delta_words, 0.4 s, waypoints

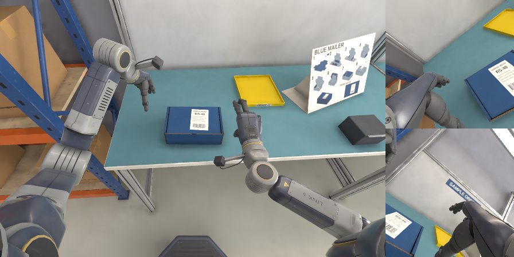R 157 461 405, -1 62 79, 0 -79 62, 96, tips 15 -12 123, 24 106 124, 6 106 126, -10 40 66, -21 39 60. L -165 443 492, 9 99 -14, -1 -14 -99, 96, tips 15 12 123, 21 -104 125, 4 -106 125, -12 -107 122, -28 -104 102. Base. Head 0 52. Camera 1536, 0 79 62, 100 0 0

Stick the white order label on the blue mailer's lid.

R right 2 up 1 away 1 tipaway 0t500500501i500499501m500500500r500500500l500500500 L left 6 near 1 tipaway 0t500500500i500499500m500500500r500500500l500500500 B500500500
